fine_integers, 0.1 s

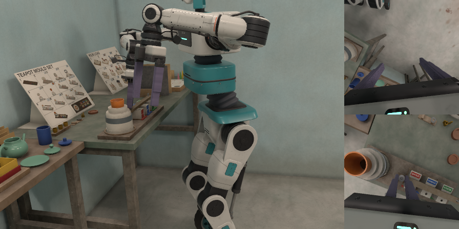R 406 -36 99, 17 -4 -98, -26 -97 0, 22. L 406 421 233, 20 6 -98, -26 97 0, 128. Base. Camera 571 1492 496, -22 -93 -29, -97 24 -6
40626,-3564,9857,30810,-4055,2712,2190,40562,42135,23288,-3793,29060,436,12800,0,0,0

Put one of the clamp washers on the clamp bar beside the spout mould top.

40625,-3565,9057,30822,-4048,2725,0,40561,42135,23284,-3793,29062,435,12800,-3,6,4
